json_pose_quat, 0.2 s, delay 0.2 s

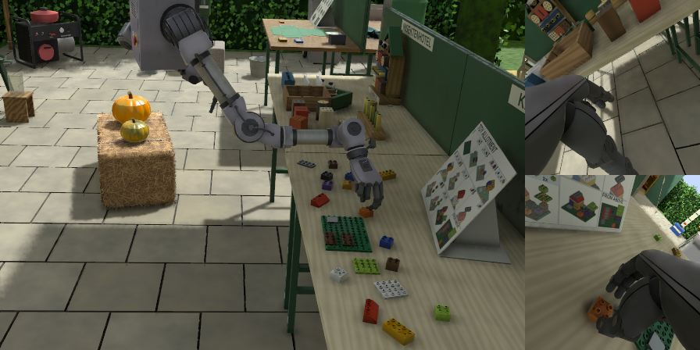R 534 -558 45, 0 0 -100, 16 -99 0, 38, tips 15 20 124, 23 74 125, 5 73 125, -11 41 66, -27 37 60. L 344 484 25, 0 0 -100, -100 0 0, 96, tips 15 12 123, 26 -105 124, 5 -106 125, -16 -106 122, -40 -102 103. Base. Camera -286 -1948 819, 30 87 -40, 95 -31 4
{"right": {"position": [0.534, -0.558, 0.045], "rotation": [0.000, -0.997, -0.082, 0.000], "gripper": 0.038, "thumb": [0.015, 0.020, 0.124], "index": [0.023, 0.074, 0.125], "middle": [0.005, 0.073, 0.125], "ring": [-0.011, 0.041, 0.066], "little": [-0.027, 0.037, 0.060]}, "left": {"position": [0.344, 0.484, 0.025], "rotation": [0.000, -0.707, 0.707, 0.000], "gripper": 0.096, "thumb": [0.015, 0.012, 0.123], "index": [0.026, -0.105, 0.124], "middle": [0.005, -0.106, 0.125], "ring": [-0.016, -0.106, 0.122], "little": [-0.040, -0.102, 0.103]}, "base": [0.000, 0.000, 0.000]}

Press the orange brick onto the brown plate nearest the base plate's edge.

{"right": {"position": [0.532, -0.558, 0.024], "rotation": [0.001, -0.998, -0.067, 0.000], "gripper": 0.034, "thumb": [0.015, 0.023, 0.124], "index": [0.023, 0.071, 0.125], "middle": [0.005, 0.070, 0.125]}}
